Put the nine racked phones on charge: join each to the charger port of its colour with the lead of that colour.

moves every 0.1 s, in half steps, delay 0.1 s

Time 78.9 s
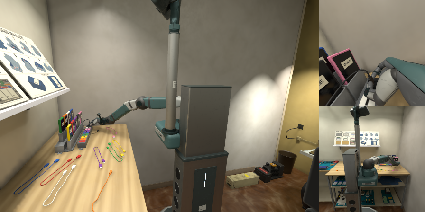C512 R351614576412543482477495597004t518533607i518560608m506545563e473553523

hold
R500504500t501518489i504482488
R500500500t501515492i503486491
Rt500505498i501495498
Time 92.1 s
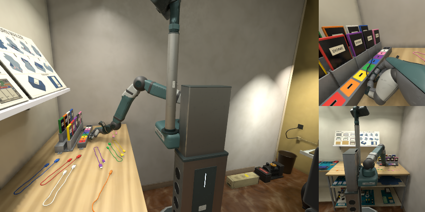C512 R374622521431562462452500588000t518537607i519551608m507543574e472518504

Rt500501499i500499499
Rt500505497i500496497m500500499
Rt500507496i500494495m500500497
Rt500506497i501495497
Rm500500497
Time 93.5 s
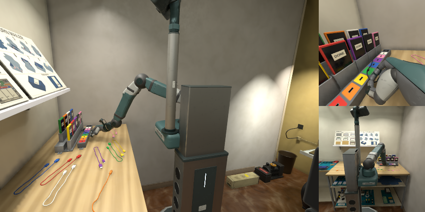C512 R376616521431562463452500588000t518538607i519551608m507543565e474513504

R509464503t501507496
R507478502500500500500i502493496
R502492499m500501499
hold
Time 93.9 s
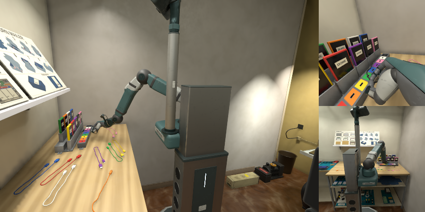C512 R378609522431562463453499588000t518538607i519550608m507544563e477506503

Rt501508496
hold
hold
R494482508500502500500t501509495i502492495
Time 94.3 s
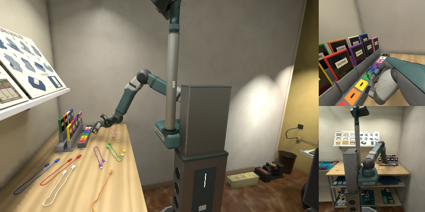C512 R378609521431562463453500588000t518538607i519550608m507545563e477506503

R489462518t501510495i502491494
R484444527500504500500
R480436530500504500500
R479430532500504500500t501509495
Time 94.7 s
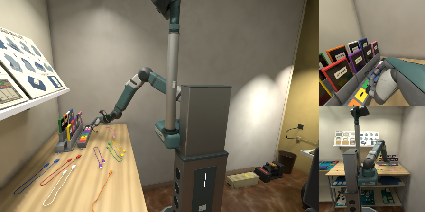C512 R375600526430562464454500589000t518540606i519550607m507545563e479503504

R482432534500504500500i502491494
R482432534500504500500
R484432533500504500500
R483432531500504500500t501510495
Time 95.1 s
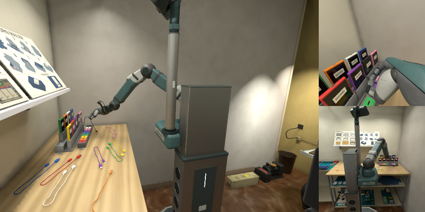C512 R370584533429562467457500590000t518540606i519550607m507545563e485496505

R487434530500504500500
R489436529500504500500
R488436527501504502500
R487438525
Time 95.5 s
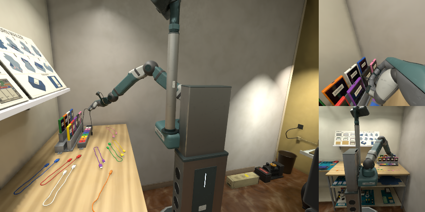C512 R367570540428561468460500592000t518540606i519550607m507545563e488492505

R489438525500504500500
R490438527
R493440530500504500500
R503448535500504500500
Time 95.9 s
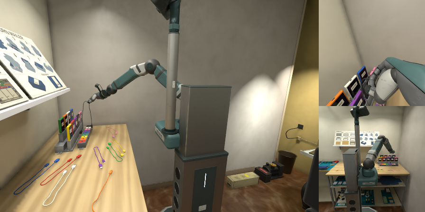C512 R365557545427561470462500593000t518540606i519550607m507545563e491490506

R515458537500506500500
R526470540500508500500
R535484541500508500500
R538494538500508500500
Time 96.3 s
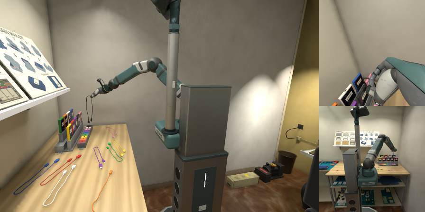C512 R369550553426561473466500594000t518540606i519550607m507545563e494488507

R539498535500508500500
R538500532500506500500
R532500527502506499500
R520500516
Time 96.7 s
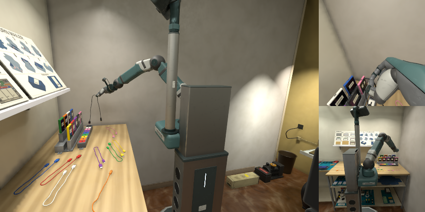C512 R378550561424561477471500596000t518540606i519550607m507545563e499484509

hold
hold
hold
hold
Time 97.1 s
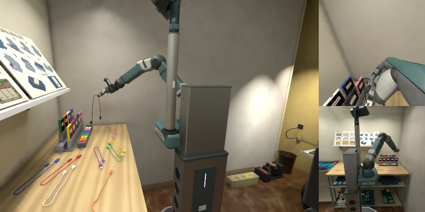C512 R378550561424562478472500596000t518540606i519550607m507545563e500484509

hold
hold
hold
hold
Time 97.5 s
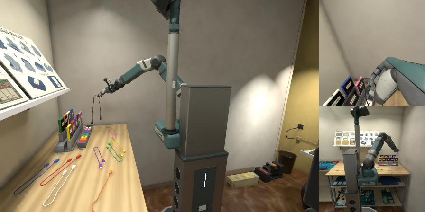C512 R378550561424562478472500596000t518540606i519550607m507545563e500484509

hold
hold
hold
hold
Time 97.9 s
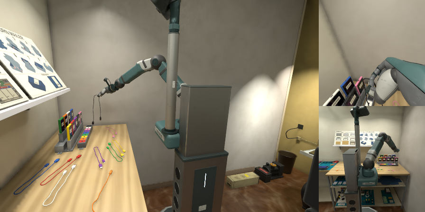C512 R378550561424562478472500596000t518540606i519550607m507545563e500484509

hold
hold
hold
hold
